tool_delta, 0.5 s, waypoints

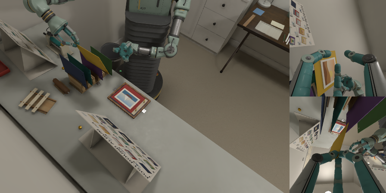R -276 659 748, 70 65 -29, 59 -29 75, 0, tips 0 -7 146, 5 4 145, -5 5 146. L -41 717 781, -16 -57 -81, 57 -72 39, 40, tips 0 28 147, 24 -14 146, -24 -14 147. Base. Camera 968, 10 82 56, 99 -12 0

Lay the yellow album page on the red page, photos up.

R388533563479500542534t500527481i473480475m530481471 L500500500500500500501t500500500i500500500m500500500
